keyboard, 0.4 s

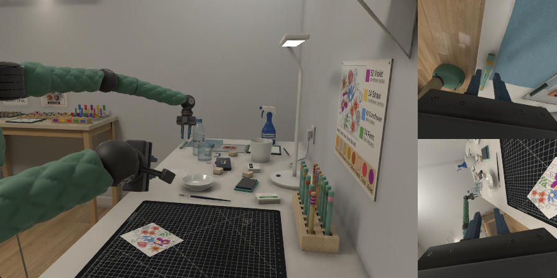R -143 253 782, 16 34 93, -6 94 -34, 28. L -135 413 1862, -5 94 -34, 99 0 -16, 27. Base. Camera 457, 0 22 97, 100 0 0

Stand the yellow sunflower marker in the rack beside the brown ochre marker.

L> f4 e1
